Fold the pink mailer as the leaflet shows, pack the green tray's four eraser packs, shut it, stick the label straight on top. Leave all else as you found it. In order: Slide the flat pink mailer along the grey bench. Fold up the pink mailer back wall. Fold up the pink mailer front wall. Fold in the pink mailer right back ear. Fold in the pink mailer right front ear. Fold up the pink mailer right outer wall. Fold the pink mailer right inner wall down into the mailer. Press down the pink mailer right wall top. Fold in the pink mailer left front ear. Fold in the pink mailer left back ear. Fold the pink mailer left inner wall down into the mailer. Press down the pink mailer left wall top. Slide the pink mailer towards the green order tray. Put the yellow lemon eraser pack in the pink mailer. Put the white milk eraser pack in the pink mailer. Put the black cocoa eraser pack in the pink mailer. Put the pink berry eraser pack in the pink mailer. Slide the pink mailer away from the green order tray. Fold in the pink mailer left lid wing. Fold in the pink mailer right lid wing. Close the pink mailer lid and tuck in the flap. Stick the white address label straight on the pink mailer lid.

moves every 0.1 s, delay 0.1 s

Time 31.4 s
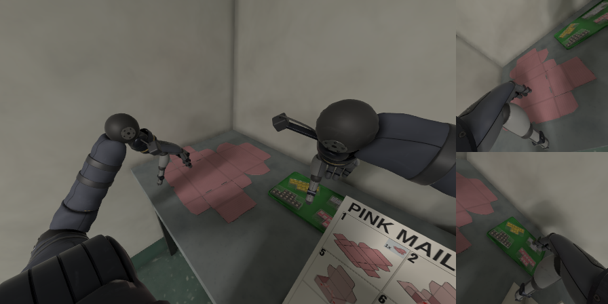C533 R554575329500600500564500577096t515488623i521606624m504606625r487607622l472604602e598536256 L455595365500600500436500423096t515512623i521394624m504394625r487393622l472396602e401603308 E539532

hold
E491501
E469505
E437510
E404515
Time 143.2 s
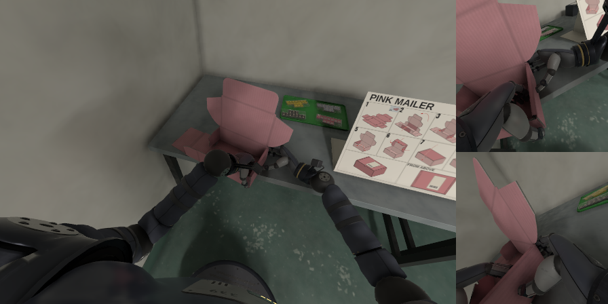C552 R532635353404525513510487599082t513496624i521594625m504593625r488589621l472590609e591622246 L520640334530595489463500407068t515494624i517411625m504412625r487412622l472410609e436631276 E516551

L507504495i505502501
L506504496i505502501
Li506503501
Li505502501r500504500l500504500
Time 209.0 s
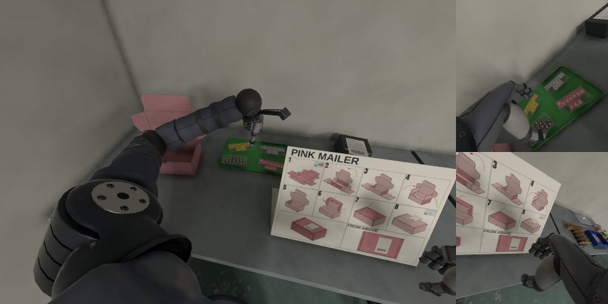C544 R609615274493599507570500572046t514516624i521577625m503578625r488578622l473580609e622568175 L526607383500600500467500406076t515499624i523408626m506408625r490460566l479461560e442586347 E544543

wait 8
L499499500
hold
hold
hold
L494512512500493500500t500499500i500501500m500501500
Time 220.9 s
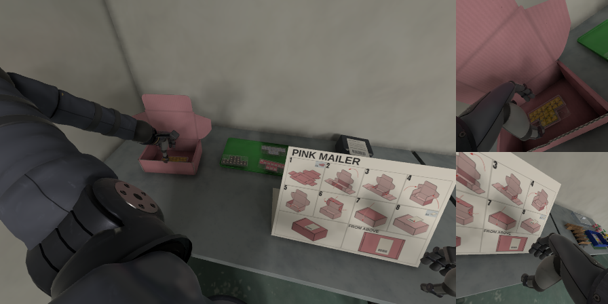C544 R609614273493599508570499572046t514516624i521577625m503578625r488578622l473580609e622568175 L435628389501600505495505400063t515492625i524414625m506413625r490460566l479461559e399528317 E544543

L540479496501502500500
L550492494500502500500
L551499494500502500500
L551502494500502500500
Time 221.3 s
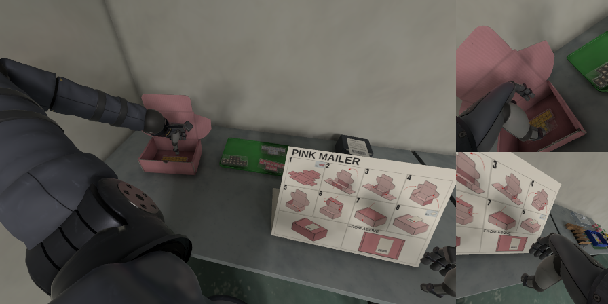C544 R609615273493599507570500572046t514516624i521577625m503578625r488578622l473580609e622568175 L452620387501600506492506401068t515495625i524412625m506412625r490460566l478461560e400523317 E544543

L551502495500502500500
L551502496
L551503497500502500500
L550504502
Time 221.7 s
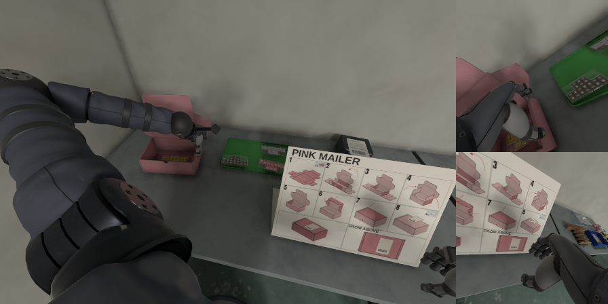C544 R609614273493599507570499572046t514516624i521577625m503578625r488578622l473580609e622568175 L474621385501600506490506401068t515495625i524412625m506412625r490460566l478461560e402538326 E544543

L550504507499502500500
L549504511499502500500
L549505514499502500500
L549505515499502500500
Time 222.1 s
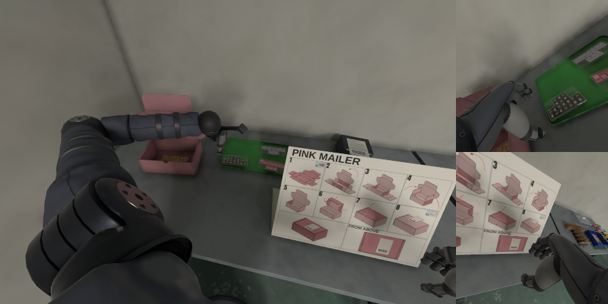C544 R609614273493599507570499572046t514516624i521577625m503578625r488578622l473580609e622568175 L495622388501600505487505401068t515495625i524412625m506412625r490460566l478461560e411568336 E544543

L550506515499502500500
L550506514500502500500e551529513
L549506513500502500500
L549506512500502500500
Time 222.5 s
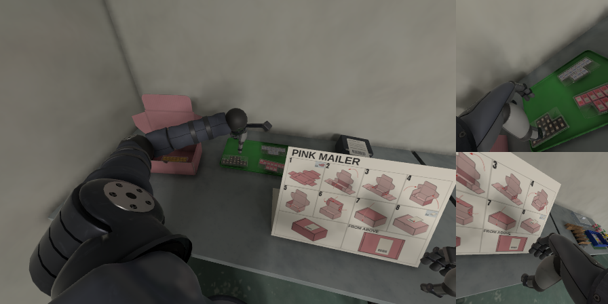C544 R609615273493599507570499572046t514516624i521577625m503578625r488578622l473580609e622569175 L516625395500600503484503401068t515495625i524412625m506412625r490460566l478461560e433587343 E544543

L549507511499502500500
L549507511499502500500
L549507511
L550506510500502499500
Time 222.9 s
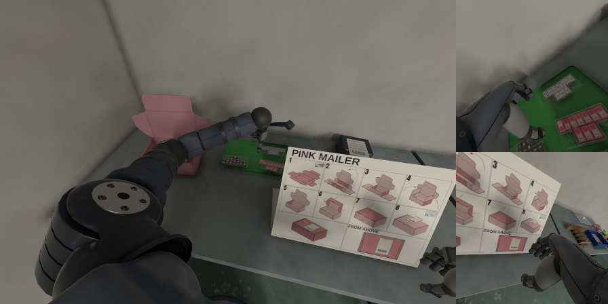C544 R609615273493599507570500571046t514516624i521577625m503578625r488578622l473580609e622569175 L538628400500600500481500402068t515495625i524412625m506412625r490460566l478461560e455593346 E544543

L546506509
L528504506500501500500
L509502502
hold
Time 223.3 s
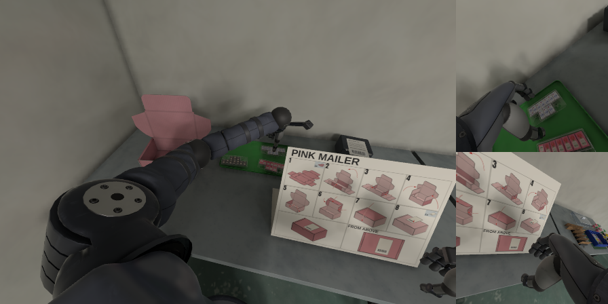C544 R609615273493599507570500572046t514516624i521577625m503578625r488578622l473580609e622568175 L553630402499600500479500402068t515495625i524412625m506412625r490460566l478461560e474593345 E544543

hold
hold
hold
hold
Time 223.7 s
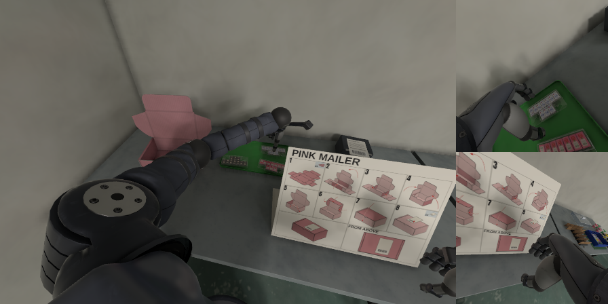C544 R609615273493599507570500572046t514516624i521577625m503578625r488578622l473580609e622568175 L553630403500600500479500402068t515495625i524412625m506412625r490460566l478461560e474593345 E544543

hold
hold
hold
L506509510
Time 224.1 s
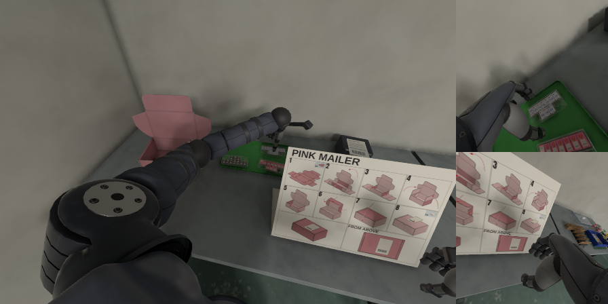C544 R609615273493599507570500572046t514516624i521577625m503578625r488578622l473580609e622568175 L553630403500600500479500402068t515495625i524412625m506412625r490460566l478461560e474593345 E544543

L512518519500499499500
L510520514
L504518505
L500517500
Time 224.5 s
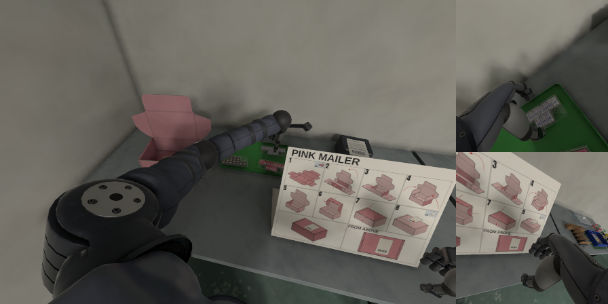C544 R609615273493599507570500571046t514516624i521577625m503578625r488578622l473580609e622568175 L556637408500600500480500402068t515495625i524412625m506412625r490460566l478461560e480593344 E544543

L499518499
L499517499e501503500
L500514500
L500507501
